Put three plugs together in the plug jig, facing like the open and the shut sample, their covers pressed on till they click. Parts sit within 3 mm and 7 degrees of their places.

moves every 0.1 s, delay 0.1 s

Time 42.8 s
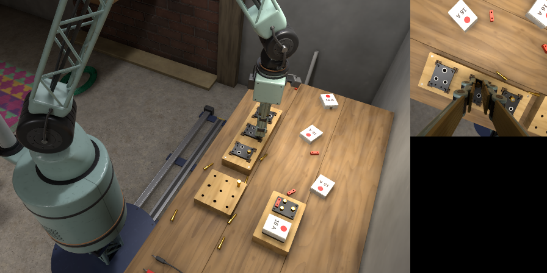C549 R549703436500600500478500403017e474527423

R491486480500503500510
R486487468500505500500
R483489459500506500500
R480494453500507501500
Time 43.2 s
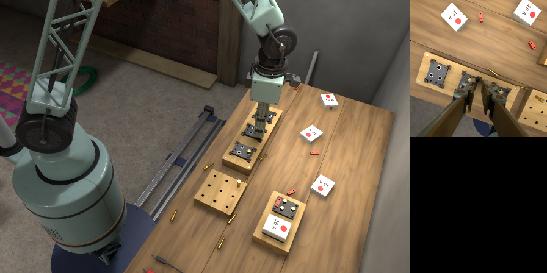C549 R545697426501600500472500404021e467522416

R480497452499508501500
R480499452498507501500
R480500453498507501500
R481503456498507501500
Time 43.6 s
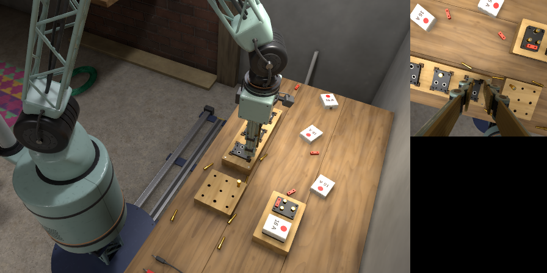C549 R536695405501600501462502407027e460519405

R482506460498506501500
R485507467498505501500
R489508475498504501500
R494509485
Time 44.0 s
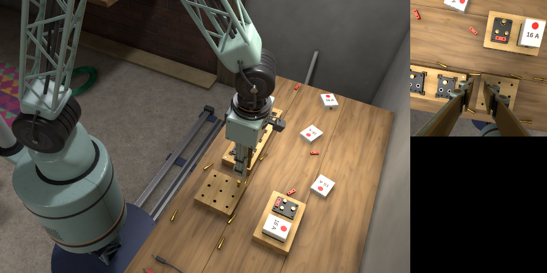C549 R529698389501600502454502411027e459519398

R498508493
R499505498
hold
hold
